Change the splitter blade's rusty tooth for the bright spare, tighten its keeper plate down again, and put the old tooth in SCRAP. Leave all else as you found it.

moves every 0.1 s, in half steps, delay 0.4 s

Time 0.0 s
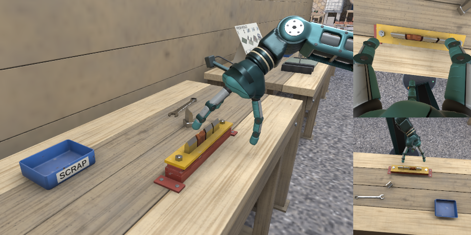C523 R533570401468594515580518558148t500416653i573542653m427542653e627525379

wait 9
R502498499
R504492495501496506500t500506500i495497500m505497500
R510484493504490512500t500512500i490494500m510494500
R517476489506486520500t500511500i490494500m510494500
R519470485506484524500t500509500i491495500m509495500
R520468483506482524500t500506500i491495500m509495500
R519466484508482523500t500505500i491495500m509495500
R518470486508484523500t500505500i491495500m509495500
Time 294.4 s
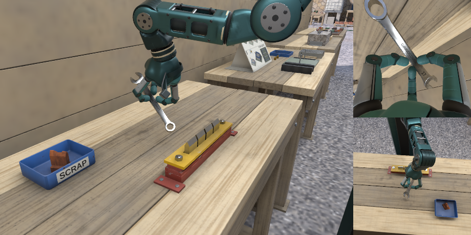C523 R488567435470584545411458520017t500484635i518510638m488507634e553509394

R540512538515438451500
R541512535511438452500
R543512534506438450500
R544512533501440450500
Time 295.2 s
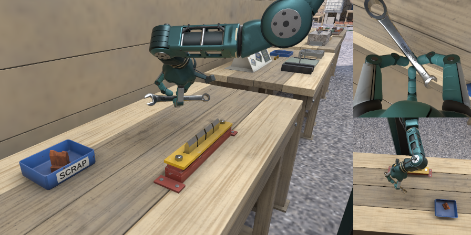C523 R504572452488589545429524433017t500484635i518510638m488507634e559512393

R550516526477444456500
R548516523474450459500
R545514522472456463500
R541514519470460468500
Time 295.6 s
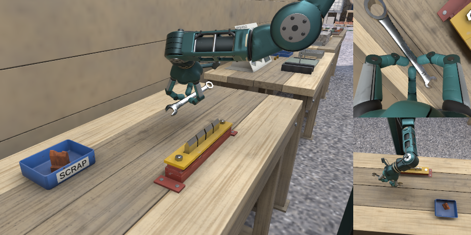C523 R514576459505593537476537410017t500484635i518510638m488507634e565514394

R538514516471466474500
R534514514473470478500
R530514514476476481500
R524514512479482486500
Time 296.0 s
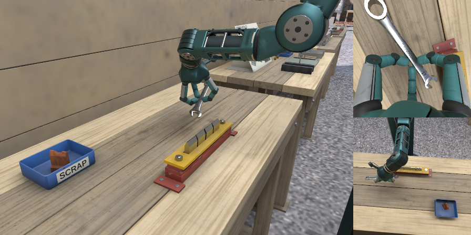C523 R525579463523594524520519404017t500484635i518510638m488507634e569514397

R517516507486488491500
R511518503493492495500
R506512499496496497500
hold
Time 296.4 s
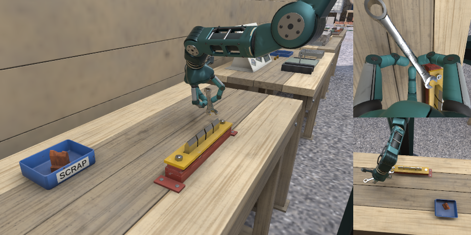C523 R532583466535593511543495410017t500484635i518510638m488507634e568513402

hold
R499500498
hold
hold
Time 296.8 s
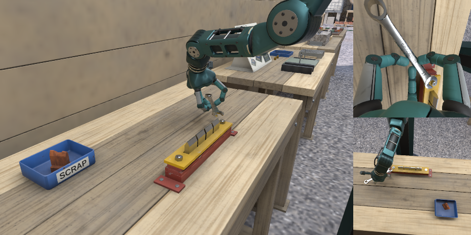C523 R535586467539592507548486413017t500484635i518510638m488507634e567512404

hold
R500504500500500496500
R501512497503500492500
R500514496502500490500
R501514493502500490500
R502508490
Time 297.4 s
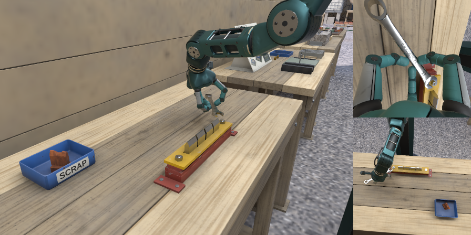C523 R535586467539592507548486413017t500484635i518510638m488507634e567512404

R503504489501500497500
R503500489
R503498492501500502500
R502498495501500506500
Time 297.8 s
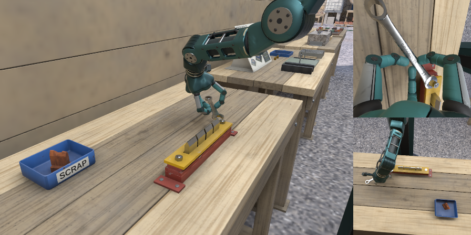C523 R535589466545589508547484413017t500484635i518510638m488507634e564511406

R501498497499500507500
R501498497498502510500
R501498497498500510500
R503500496499500507500
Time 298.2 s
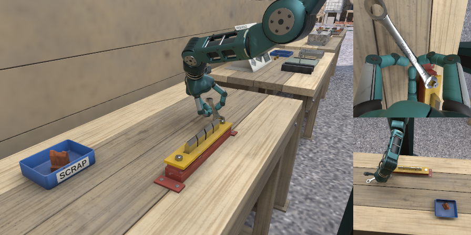C523 R536589464545589508547484413017t500484635i518510638m488507634e565512404

R501498497
R500500496
R501500493500500496500
hold
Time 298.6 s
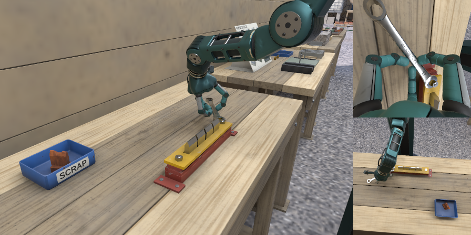C523 R536589464539592507548486413017t500484635i518510638m488507634e568513402

R500498500501500497500
hold
hold
hold
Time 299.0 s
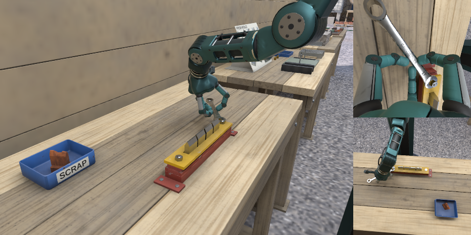C523 R536589463539592507548487413017t500484635i518510638m488507634e569514401

R502500495
R503500492
R503500489
R503498489
R504500491500504500500
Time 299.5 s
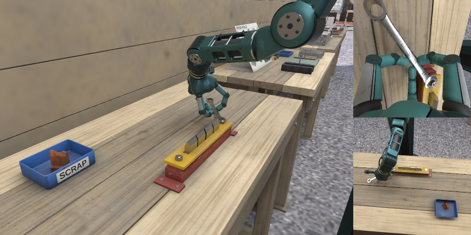C523 R536589463540591508547486413017t500484635i518510638m488507634e569513401

R505500497500508500500
R509498500500514500500
R514498502500522500500
R521500501501530502500
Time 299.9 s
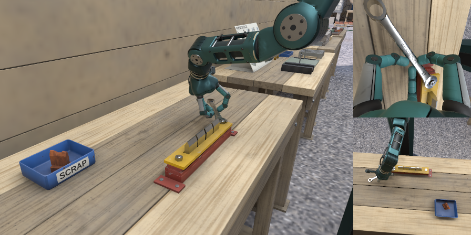C523 R537589461540591508547486413017t500484635i518510638m488507634e570514400

R527500500501534502500
R529500499499536503500
R529500496501538502500
R530500493500538500500
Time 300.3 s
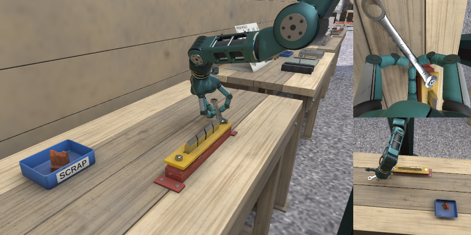C523 R539589460540591503538487409017t500484635i518510638m488507634e569514401

R528500492500538500500
R526500489501538502500
R527500486501538502500
R527500484500538500500
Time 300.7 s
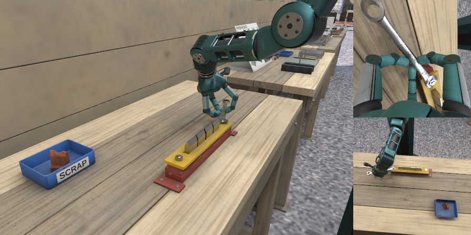C523 R544589460538592493514487402018t500484635i518510637m488507634e569513403

R527500484500538500500
R526502480500538500500
R527502477499538498500
R526502475499538498500
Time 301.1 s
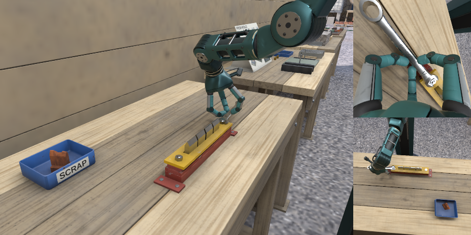C523 R549589458534593484486488402018t500483635i518510637m488507634e570513404

R525500474500540500500
R525502469500540500500
R522502468497538499500
R520502465497538499500
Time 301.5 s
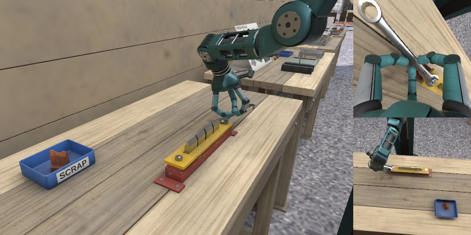C523 R553589455528593476460488409018t500483635i518510637m488507634e571513405

R519502463499540498500
R516502462499538498500
R515502463497534499500
R511502465497530499500
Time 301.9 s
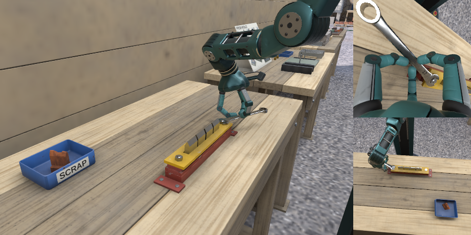C523 R557589452520593469437488423018t500483634i518511637m488507634e572513405

R509502466497526499500
R507502469498520501500
R506502472498516501500
hold
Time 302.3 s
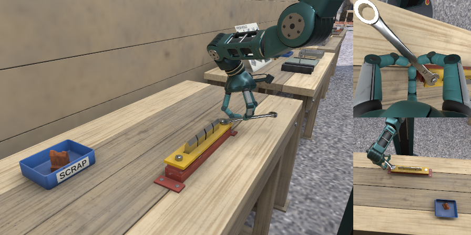C523 R559589447512593465420488441018t500482634i518511637m489507634e574514405

hold
hold
R502502481
hold
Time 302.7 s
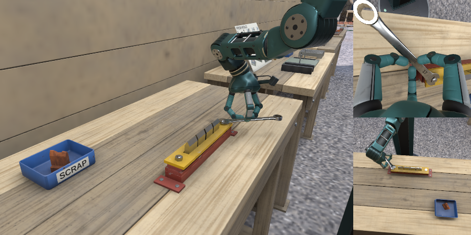C523 R560589445506593464412488453018t500482634i519511637m489507634e575514404

hold
R499502494497490499500
R498502501497480499500
R497500506497476499500
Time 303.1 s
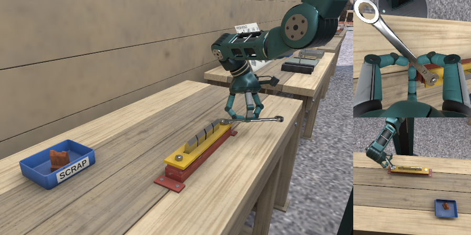C523 R560589444506593464412488455018t500482634i518511637m489507634e576514404

R497498511498480501500t500501500i494497497m500500499
R497500511498488501500m499500500
R500500504
R504498503
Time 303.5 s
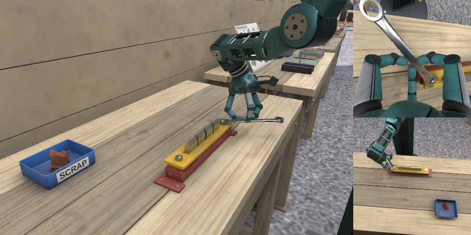C523 R560590444509592463415488449018t500483635i518510637m488507634e575514404

R509498504
R513498507
R516498510i495497496
R519498510
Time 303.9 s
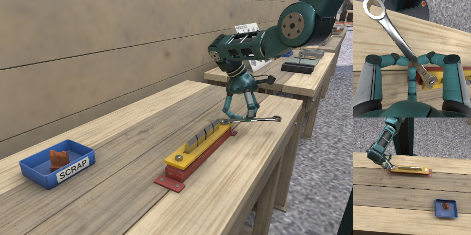C523 R560590445513592462420487442018t500483635i518510638m488507634e574514405

R520496512
R519494515
R519490515
R519486515
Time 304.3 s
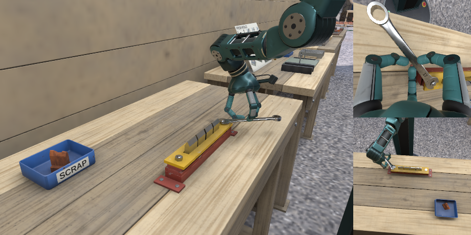C523 R562589446513592463420487441018t500483635i518511638m487507634e575514405

R515482512i494496497m501499500
R509490504t500501500
R504498500500498500500t500501501i501500502m500500502
Rt500503501i498499502m502499502
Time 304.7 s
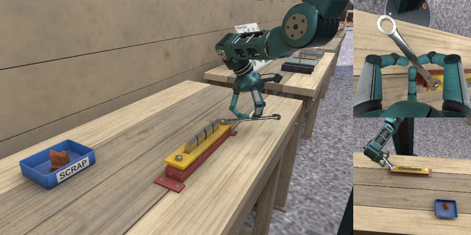C523 R566589448513592463420487442018t500483635i518511637m487507634e576514405

R499500498t500504501
R500500500t500500501i500500501m500500501
Rt500501499i498499498m502499498
R499500498505500504500t500499500i500500499m500500499
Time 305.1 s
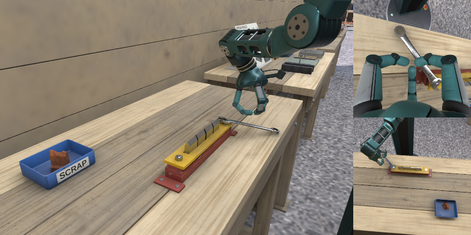C523 R568586450513592463420487441013t500484635i513507635m488507635e577514405

R495498494511502512500t500493500i505503500m494503500
R492498488517502520500t500487501i511506501m488507501
R490500485521502527500t500488501i511507501m488507501
R489500483524504528500
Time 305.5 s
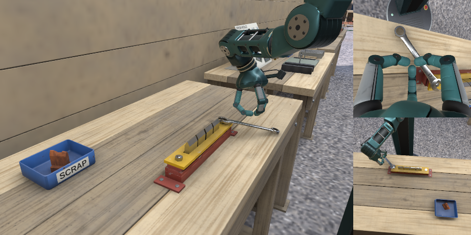C523 R568586450513592463420487441010t500486636i512507636m489506636e578514404

R490500485524504528500
R491498487523502527500
R490500489519502524500t500500499
R493500490516502519500
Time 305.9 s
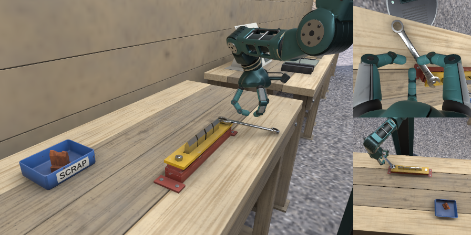C523 R566586448500596474422483440030t500475637i520511636m480511636e583517395

R494500492512502514500
R495500496507502510500
hold
hold
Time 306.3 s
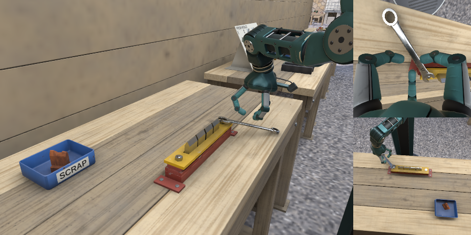C523 R563586446480597490424478439037t500473637i523513636m477513636e590518382

hold
hold
R497512499
R495522498
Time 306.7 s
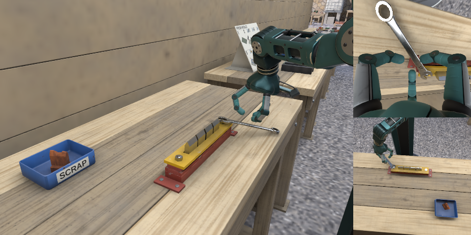C523 R562586445473596496425476438037t500473636i523513636m477513636e592518377

R493528499
R492528502
R492524502
R494516501
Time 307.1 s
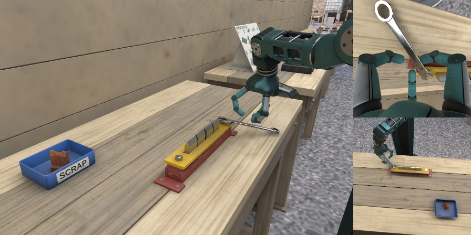C523 R562588445473596496425476438037t500473636i523513636m477513636e592518377

R497508499
hold
hold
Rt500503500i498499500m502499500
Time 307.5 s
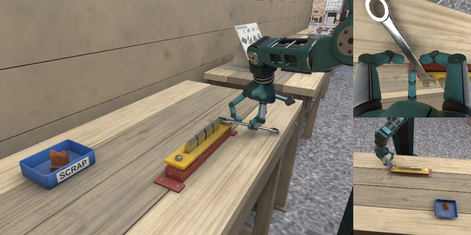C523 R560593445473596496425476438037t500473636i523513636m477513636e591518379

Rt500508500i493496500m507496500
Rt500512500i490494500m510494500
Rt500510500i490494500m510494500
Rt500503500i500500499m505497499
Rt500494500m506497499
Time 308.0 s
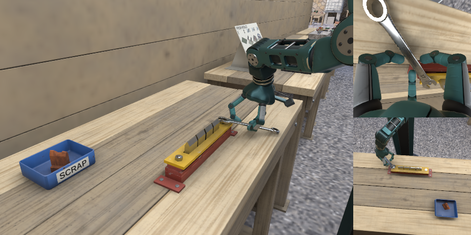C523 R560594445473596496425476438037t500474636i523513636m477513636e591518379

Rt500499499i495497497m503498498
Rt500502498i491495496m505497496
Rt500505497i490494495m506497495
Rt500504498
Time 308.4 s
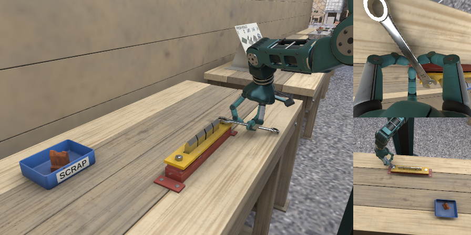C523 R560594445473596496425476438021t500483637i519511639m484509638e591518379

hold
hold
hold
Rm505497497
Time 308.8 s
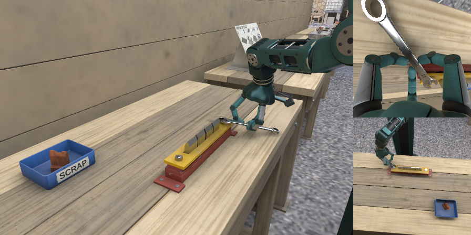C523 R560594445473596496425476438020t500482635i519511638m486508637e591518379

hold
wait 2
R509496504
R517490507
R520482508
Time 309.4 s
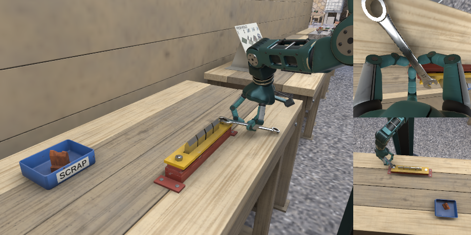C523 R560594445473596496425476438019t500484635i519511638m486508636e591518379

R517474507
R512466505
R508464503
R505468502
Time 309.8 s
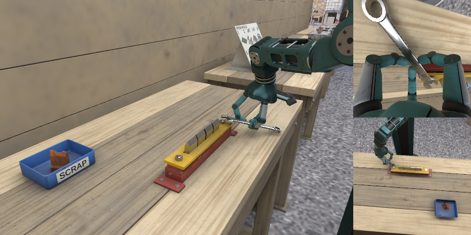C523 R562593446473596496425476438019t500484635i519511638m487508636e591518379

R504476503
R501486502
hold
R500498500
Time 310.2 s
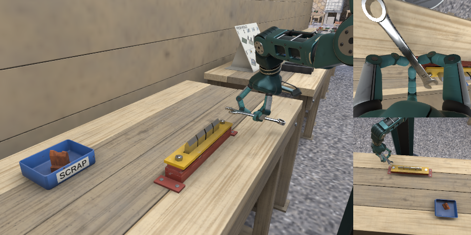C523 R565586447473596496425476438019t500484635i519511638m487508636e592518377

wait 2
R491488509501496497500
R479478520503492496500
R464470535504488498500
R453468545504484495500
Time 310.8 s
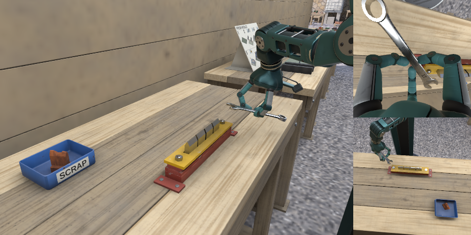C523 R565583447473596496425476438019t500484635i519511638m487508636e592518377

R440462558506478495500
R432458564508472494500
R430458565509466491500
R431458563509464491500
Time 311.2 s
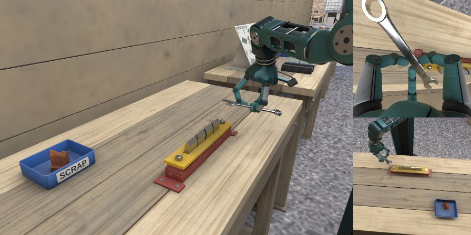C523 R561580451475597496428479434019t500484635i519511638m487508636e590518381

R435458561507464492500
R436460560506466490500
R436460560506464490500
R436460560507464492500
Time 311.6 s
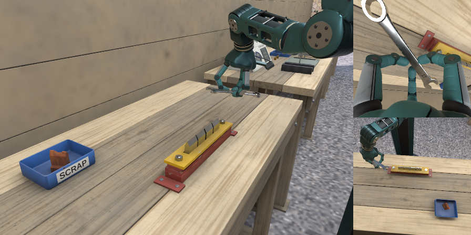C523 R548571464481598497442486420019t500484635i519511638m487508636e582517395

R436458558507466492500
R434458559504466491500
R437460557503470492500
R443464554503474494500
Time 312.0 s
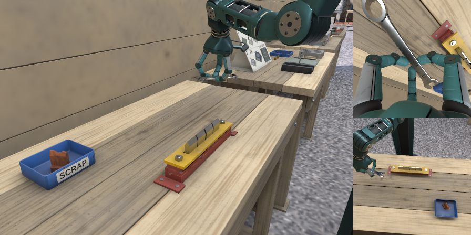C523 R534563477489599497464494407019t500484635i519511638m487508636e572512408

R451468548504480495500
R456470541503484496500
R463474533501488497500
R471480526501490497500
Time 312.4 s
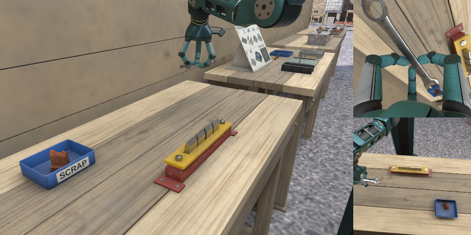C523 R520555490496600498488498401019t500484635i519511638m487508636e560504421

R483490515
hold
R502498499
hold
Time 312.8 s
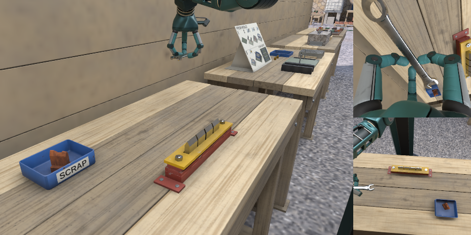C523 R511549499500600500501500400019t500484635i519511638m487508636e552494430

hold
R500500500
R500506500500498500500e500506500
R500516500e500518500
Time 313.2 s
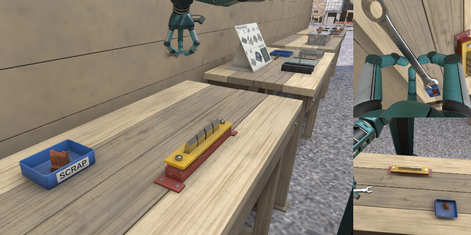C523 R509547501501600500503500400019t500484635i519511638m487508636e550491432

R500528500e500530500
R500538500e500538500
R500546500e500542500
R500550500e500544500
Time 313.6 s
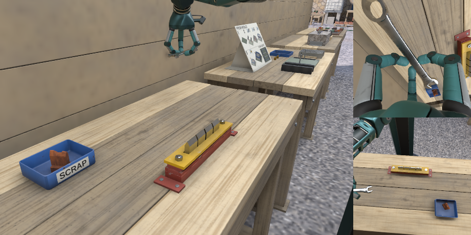C523 R509548501501600500504500400019t500484635i519511638m487508636e550491432

R500548500e500544500
R500544500e500542500
R500540500e500542500
R500540500e500542500
